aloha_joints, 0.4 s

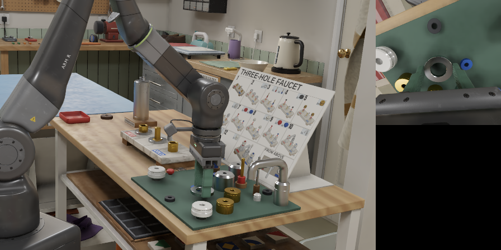R joints 33 35 96 0 50 10, 399 -297 38, 0 0 -100, 67 74 0, 55. Torso joints 391. Base. Camera -631 -896 495, 82 52 -25, 55 -84 6
[0.572, 0.605, 1.673, -0.002, 0.864, 0.166, 0.50, 0.391, 0.000, 0.000, 0.000]

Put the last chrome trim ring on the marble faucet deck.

[0.385, 0.555, 1.619, -0.004, 0.970, 0.272, 0.42, 0.391, 0.000, 0.000, 0.000]
